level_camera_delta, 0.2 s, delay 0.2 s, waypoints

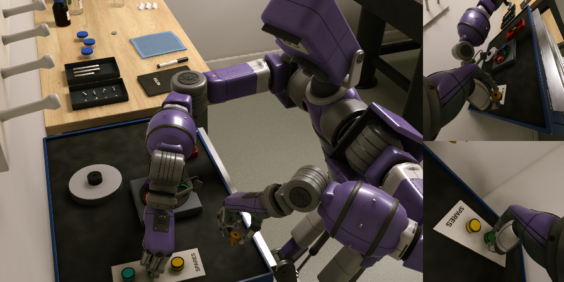R -133 865 675, -32 94 -7, 15 -2 -99, 13, tips 15 27 124, 15 67 125, 7 44 70, -10 41 62. L 45 780 690, -27 95 -16, 77 12 -62, 17, tips 14 -30 124, 24 -64 125, 6 -60 125, -10 -43 56. Base. Camera 888, 0 61 79, 100 1 0

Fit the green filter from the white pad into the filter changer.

R500495500500500500487t501516495i502485496m500500497r500500497 L500500501500499500485t503487496i498511497m500501500r500500500 B500500500
